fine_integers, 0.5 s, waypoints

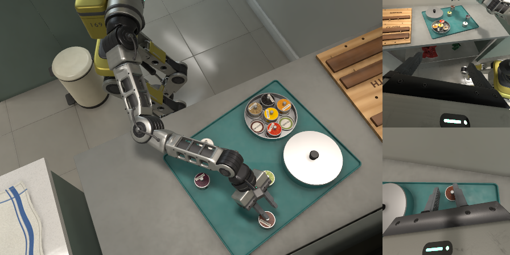R 511 -720 113, 56 -46 -69, -64 -77 0, 32. L 377 163 347, 18 -80 -58, -98 -12 -13, 110. Camera 374 -933 1142, -9 43 -90, 100 2 -9
51083,-71964,11256,25058,-9103,10744,3245,37724,16325,34718,17534,-16555,10307,11000

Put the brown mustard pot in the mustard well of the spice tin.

51075,-73377,9477,24878,-9357,10688,3245,37718,16318,34719,17545,-16548,10308,11000
